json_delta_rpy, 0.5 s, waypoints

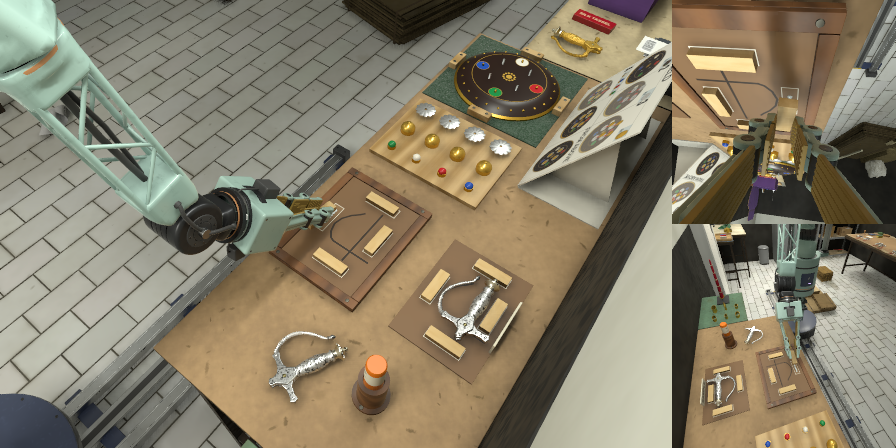R 876 -414 859, 75 -11 -65, 13 99 -1, 21. Base. Camera 424 -815 1666, 45 35 -82, 61 -79 0

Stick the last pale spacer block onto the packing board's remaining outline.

{"arm": {"position": {"x": 28.3, "y": 0.4, "z": -16.4}, "rotation": {"roll": 0.5, "pitch": -0.6, "yaw": 6.9}, "grip": 0.06}, "base": {"forward": 0.1, "left": 0.0, "turn_left": 0.0}}
